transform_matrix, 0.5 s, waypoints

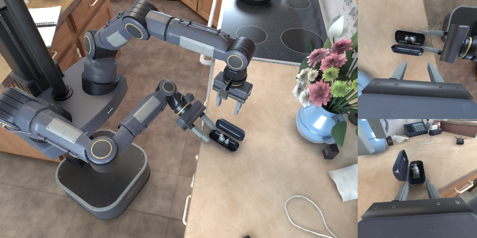R 614 140 16, 90 -6 -43, -6 -100 0, 45. L 637 196 125, 0 0 -100, -100 2 0, 56. Camera 798 -363 791, -32 51 -80, 84 54 0
right matrix: 0.425 -0.061 0.903 0.614 -0.026 -0.998 -0.056 0.140 0.905 0.001 -0.425 0.016; gripper: 0.045
left matrix: -0.016 -1.000 0.004 0.637 -1.000 0.016 0.003 0.196 -0.003 -0.004 -1.000 0.125; gripper: 0.056

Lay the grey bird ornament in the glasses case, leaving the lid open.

right matrix: 0.414 -0.242 0.877 0.679 -0.103 -0.970 -0.219 0.075 0.904 0.000 -0.427 0.016; gripper: 0.040
left matrix: -0.008 -1.000 -0.001 0.622 -1.000 0.008 0.001 0.239 -0.001 0.001 -1.000 0.139
